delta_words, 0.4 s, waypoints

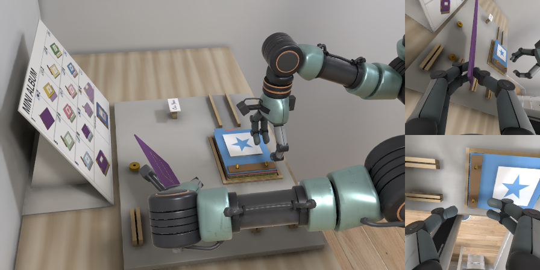R 168 667 867, -2 100 -4, -30 3 95, 49, tips 0 -34 133, 12 33 136, -12 33 136. L -24 620 658, -1 59 81, 76 -53 39, 0, tips 0 7 144, 12 -7 146, -12 -7 146. Base. Camera 1554, 2 59 81, 100 -3 0

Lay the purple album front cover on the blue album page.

R left 35 up 34 near 22 tipnear 4 ccw 28 tipleft 4 open 75t500460513i500541511m500541511 L right 42 up 2 away 25 tipaway 5 ccw 6 tipright 26t500480489i500516492m500516492 B500500500
